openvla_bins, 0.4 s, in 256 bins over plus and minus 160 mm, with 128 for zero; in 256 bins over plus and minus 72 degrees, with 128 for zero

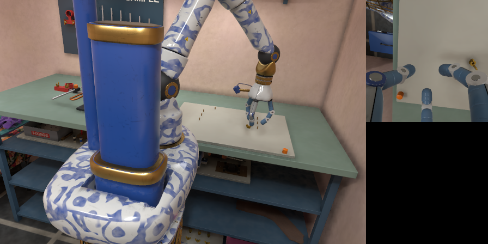R 280 -8 1024, -8 91 41, 57 -30 76, 44, tips 0 -30 147, 26 15 147, -26 15 147. Base. Camera 500, 6 -91 -41

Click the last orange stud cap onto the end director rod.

188 168 86 128 128 128 78 128 128 128 128 128 128 128 128 128 128 128 128
